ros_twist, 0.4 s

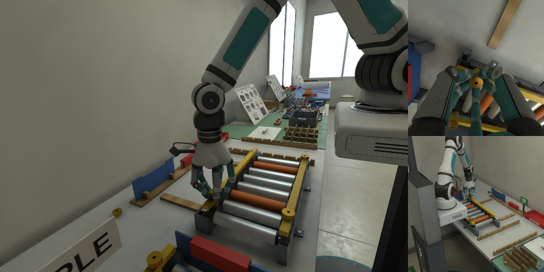R 435 330 104, 0 0 -100, -52 -85 0, 26, tips 0 -21 147, 19 -7 147, 12 17 147, -13 17 148, -19 -7 147. Base. Camera 192 740 421, 51 -80 -31, -85 -51 -8

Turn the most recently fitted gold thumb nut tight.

twist: {linear: {x: 0.000, y: -0.001, z: 0.003}, angular: {x: -0.01, y: 0.00, z: 1.75}}
gripper: {position: 0.035}
thumb: {thumb_x: 0.000, thumb_y: -0.011, thumb_z: -0.001}
index: {index_x: 0.015, index_y: -0.005, index_z: -0.001}
middle: {middle_x: 0.009, middle_y: 0.011, middle_z: -0.001}
ring: {ring_x: -0.006, ring_y: 0.010, ring_z: -0.003}
little: {little_x: -0.014, little_y: -0.004, little_z: -0.001}
cmd_vel: {linear: {x: 0.000, y: 0.000}, angular: {z: 0.000}}
